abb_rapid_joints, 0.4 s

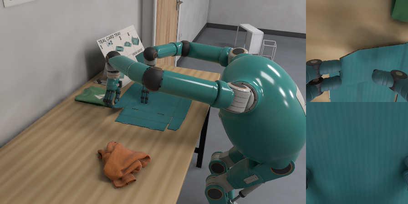R joints 112 46 -65 92 88 -98 -18, 537 -58 816, 0 0 -100, 3 100 0, 126, tips 0 -75 146, 12 74 147, -12 74 147. L joints 129 50 -92 64 -78 90 -50, 648 173 849, 0 10 -100, -1 -99 -10, 37, tips 0 27 129, 12 -27 131, -12 -27 131. Torso joints 321. Base. Camera 134 1285 1548, 24 -84 -48, -96 -29 3
T_ROB_R: MoveAbsJ [112.0,46.4,-64.5,92.2,88.4,-97.5,-18.2], vmax, fine, tool0;
T_ROB_R: g_MoveTo 126.1;
T_ROB_R: Set_thumb [0.0,-74.9,145.6];
T_ROB_R: Set_index [11.5,73.8,146.8];
T_ROB_R: Set_middle [-11.5,73.9,146.6];
T_ROB_L: MoveAbsJ [129.3,49.6,-92.1,63.8,-77.7,89.7,-50.0], vmax, fine, tool0;
T_ROB_L: g_MoveTo 36.9;
T_ROB_L: Set_thumb [0.0,27.3,129.5];
T_ROB_L: Set_index [11.5,-26.7,130.7];
T_ROB_L: Set_middle [-11.5,-26.8,130.7];
Set_torso [320.8];
Set_base [0.0,0.0,0.0];

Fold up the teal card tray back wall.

T_ROB_R: MoveAbsJ [111.6,45.9,-65.1,91.8,87.9,-97.4,-18.3], vmax, fine, tool0;
T_ROB_R: g_MoveTo 116.3;
T_ROB_R: Set_thumb [0.0,-69.8,147.6];
T_ROB_R: Set_index [11.5,71.7,146.9];
T_ROB_R: Set_middle [-11.5,71.9,147.4];
T_ROB_L: MoveAbsJ [129.9,48.2,-92.6,63.0,-78.0,90.5,-50.0], vmax, fine, tool0;
T_ROB_L: g_MoveTo 21.6;
T_ROB_L: Set_index [11.5,-21.3,129.1];
T_ROB_L: Set_middle [-11.5,-22.4,129.0];
Set_base [0.0,-0.1,0.0];
